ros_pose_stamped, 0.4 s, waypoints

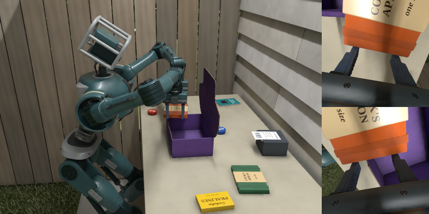R 378 -55 941, 0 -2 -100, 100 -3 1, 60. L 383 126 941, 1 1 -100, -100 3 -1, 60. Base. Camera 427 -1377 1547, -8 92 -39, 100 8 -1
right_pose: {position: {x: 0.3780, y: -0.0550, z: 0.9412}, orientation: {x: 0.717, y: 0.697, z: -0.004, w: 0.007}}
right_gripper: {position: 0.0598}
left_pose: {position: {x: 0.3829, y: 0.1255, z: 0.9412}, orientation: {x: -0.698, y: 0.716, z: 0.002, w: 0.006}}
left_gripper: {position: 0.0601}
base: {forward: 0.0000, left: 0.0000, turn_left: 0.000}

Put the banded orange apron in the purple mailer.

right_pose: {position: {x: 0.3770, y: -0.0508, z: 0.9426}, orientation: {x: 0.718, y: 0.696, z: 0.002, w: 0.001}}
right_gripper: {position: 0.0597}
left_pose: {position: {x: 0.3831, y: 0.1204, z: 0.9427}, orientation: {x: -0.699, y: 0.715, z: -0.004, w: 0.003}}
left_gripper: {position: 0.0597}
base: {forward: -0.0034, left: -0.0353, turn_left: -0.052}
